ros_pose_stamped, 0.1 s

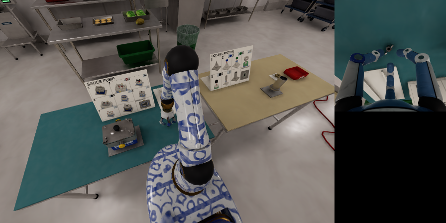R 430 -32 57, 0 -1 -100, 70 71 -1, 34, tips 0 -25 147, 22 12 146, -22 13 146. Base. Head -20 54. Camera 8 126 809, 55 -20 -81, -34 -94 0
pose: {position: {x: 0.4303, y: -0.0316, z: 0.0565}, orientation: {x: 0.379, y: 0.925, z: -0.006, w: 0.004}}
gripper: {position: 0.0339}
thumb: {thumb_x: 0.0000, thumb_y: -0.0247, thumb_z: 0.1468}
index: {index_x: 0.0217, index_y: 0.0124, index_z: 0.1463}
middle: {middle_x: -0.0217, middle_y: 0.0127, middle_z: 0.1464}
base: {forward: 0.0000, left: 0.0000, turn_left: 0.000}
head: {pan: -0.351, tilt: 0.951}

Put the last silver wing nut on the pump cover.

pose: {position: {x: 0.4302, y: -0.0319, z: 0.0539}, orientation: {x: 0.385, y: 0.923, z: -0.003, w: 0.004}}
gripper: {position: 0.0341}
index: {index_x: 0.0220, index_y: 0.0126, index_z: 0.1464}
middle: {middle_x: -0.0216, middle_y: 0.0132, middle_z: 0.1467}
base: {forward: -0.0001, left: 0.0001, turn_left: 0.001}
